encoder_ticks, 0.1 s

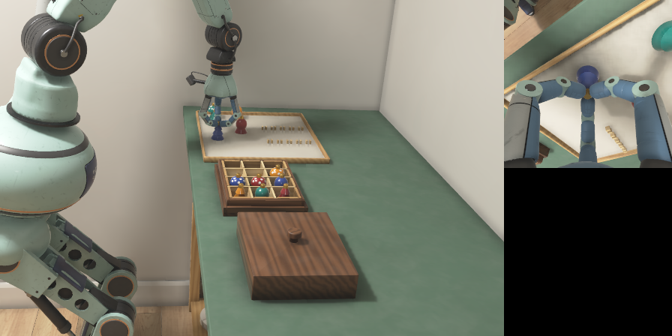R joints -26 26 116 -9 29 4, 364 195 44, 0 0 -100, 87 50 0, 7, tips 0 -12 132, 10 5 132, -10 5 132. Torso joints 204. Base. Camera 186 -1569 660, 14 91 -38, 99 -13 7
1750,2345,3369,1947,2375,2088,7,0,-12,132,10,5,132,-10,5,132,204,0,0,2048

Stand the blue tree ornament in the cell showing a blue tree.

1749,2322,3369,1953,2398,2084,0,0,-7,129,2,2,127,-2,1,127,204,0,0,2048
